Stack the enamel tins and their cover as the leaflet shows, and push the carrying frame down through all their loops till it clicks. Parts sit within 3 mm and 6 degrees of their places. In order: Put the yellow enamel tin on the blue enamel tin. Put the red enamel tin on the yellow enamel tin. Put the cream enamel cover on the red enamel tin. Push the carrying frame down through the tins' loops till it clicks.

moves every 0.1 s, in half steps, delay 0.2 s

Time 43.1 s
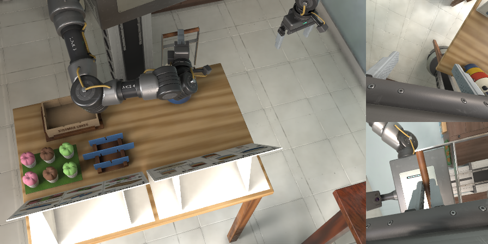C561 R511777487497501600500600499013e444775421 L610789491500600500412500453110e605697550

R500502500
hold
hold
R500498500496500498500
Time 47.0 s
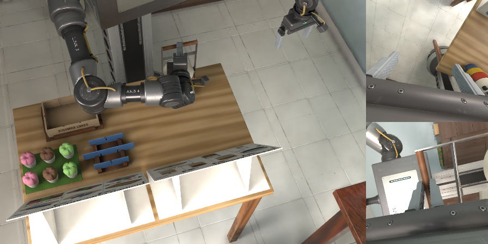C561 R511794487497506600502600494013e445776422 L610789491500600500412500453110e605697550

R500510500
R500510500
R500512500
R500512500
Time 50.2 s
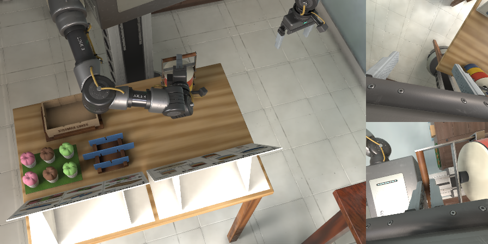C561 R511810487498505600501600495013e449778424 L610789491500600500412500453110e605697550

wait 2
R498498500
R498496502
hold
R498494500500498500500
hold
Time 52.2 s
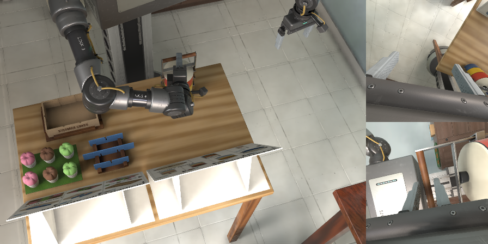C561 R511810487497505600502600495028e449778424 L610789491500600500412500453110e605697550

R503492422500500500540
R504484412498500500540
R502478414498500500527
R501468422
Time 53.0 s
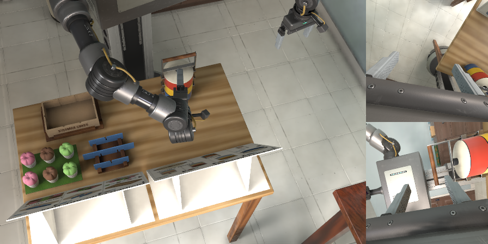C561 R512801458497506600502600494070e458755424 L610789491500600500412500453110e605697550

hold
hold
hold
hold
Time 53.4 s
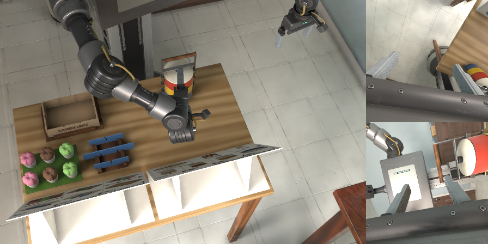C561 R512798457497506600502600494070e457753424 L610789491500600500412500453110e605697550

hold
hold
hold
hold
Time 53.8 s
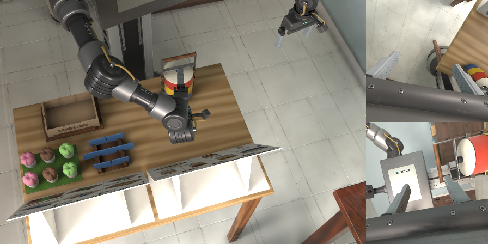C561 R512798457497506600502600494070e457753424 L610789491500600500412500453110e605697550

hold
hold
hold
hold
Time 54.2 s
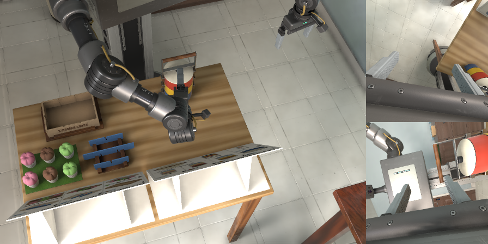C561 R512798457497506600502600494070e457753424 L610789491500600500412500453110e605697550

done
